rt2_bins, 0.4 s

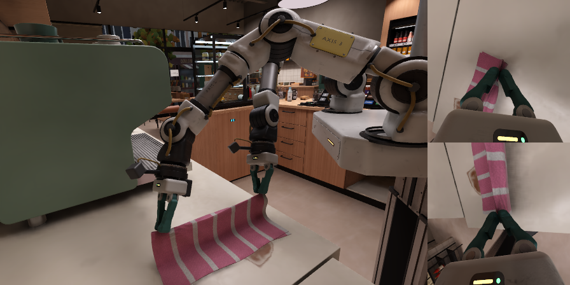R 339 172 83, 3 50 -87, 73 -60 -32, 0. L 528 352 84, 5 52 -85, 73 -60 -32, 1. Camera 334 705 364, 22 -94 -28, -98 -21 -5

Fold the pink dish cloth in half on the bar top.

0 141 115 112 136 137 130 251 140 116 112 139 135 131 252
